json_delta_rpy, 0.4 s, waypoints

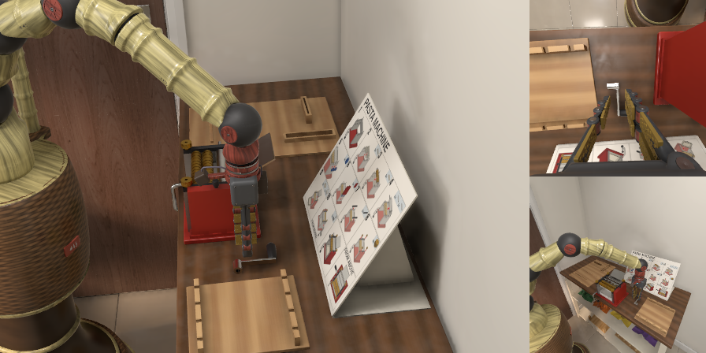R 716 -54 65, -3 3 -100, -48 88 4, 30. Base. Camera 1322 -1213 1026, -37 77 -52, 91 41 -5

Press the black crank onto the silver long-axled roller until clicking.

{"arm": {"position": {"x": -1.5, "y": 1.8, "z": -39.6}, "rotation": {"roll": 0.0, "pitch": 0.1, "yaw": 0.5}}}
